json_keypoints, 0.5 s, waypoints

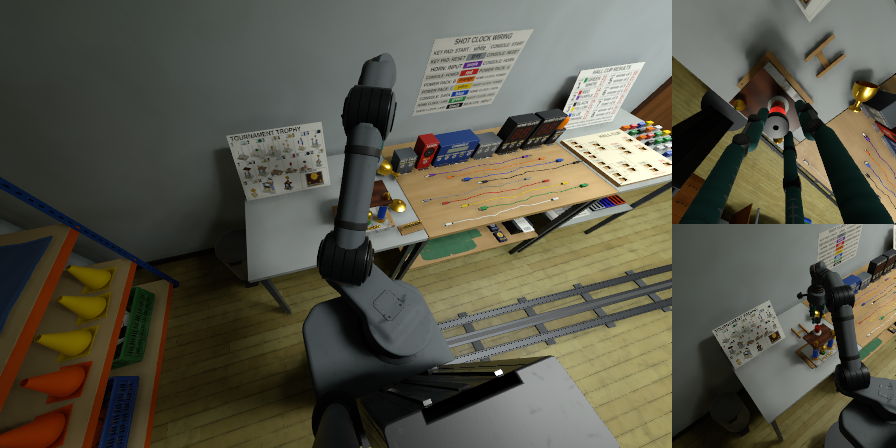R 590 -144 1054, 2 0 -100, 100 -4 2, 49. Base. Head -17 56. Camera 6 148 1614, 53 -16 -83, -29 -96 0
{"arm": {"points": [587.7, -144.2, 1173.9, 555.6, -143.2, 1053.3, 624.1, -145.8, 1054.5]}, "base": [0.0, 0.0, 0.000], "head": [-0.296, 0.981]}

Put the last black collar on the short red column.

{"arm": {"points": [585.3, -146.1, 1163.9, 552.7, -145.2, 1043.7, 619.5, -147.7, 1044.1]}, "base": [-0.1, 0.0, 0.000]}
